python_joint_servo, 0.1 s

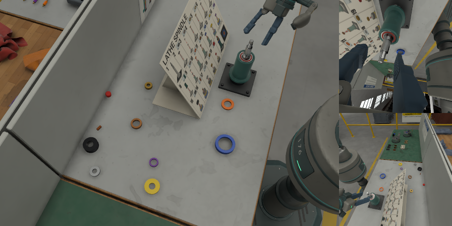R joints 75 46 102 32 64 -152, 257 -412 254, 36 51 -78, -82 58 1, 64. Torso joints 344. Base. Camera 591 341 1116, 0 -46 -89, -100 -2 1
arm.servo_j([1.317, 0.799, 1.776, 0.555, 1.110, -2.659])
arm.gripper.move(0.064)
torso.move(0.344)
base.move(0.000, 0.000, 0.000)

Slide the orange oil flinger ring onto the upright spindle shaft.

arm.servo_j([1.231, 0.692, 1.835, 0.459, 1.082, -2.668])
